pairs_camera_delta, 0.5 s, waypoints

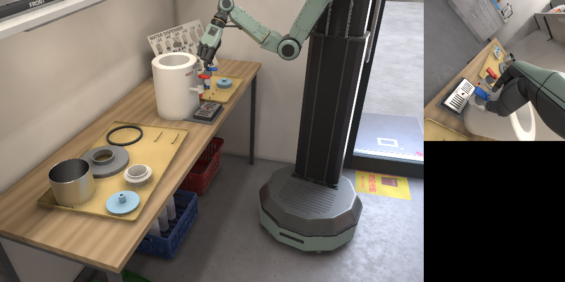R -18 -361 1696, -23 76 61, -37 51 -78, 15, tips 19 32 148, 20 80 150, 8 52 89, -13 49 79. Base. Camera 1683, -4 -83 -55

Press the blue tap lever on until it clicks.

position x=+1 y=+16 z=+10 rotation rx=-0.1 ry=-3.6 rz=-1.8 grip=-1 thumb thumb_x=+0 thumb_y=+0 thumb_z=+0 index index_x=+0 index_y=+1 index_z=+0 middle middle_x=+0 middle_y=+0 middle_z=+0 ring ring_x=+0 ring_y=+0 ring_z=+0 | base forward=+0 left=+0 turn_left=+0.0
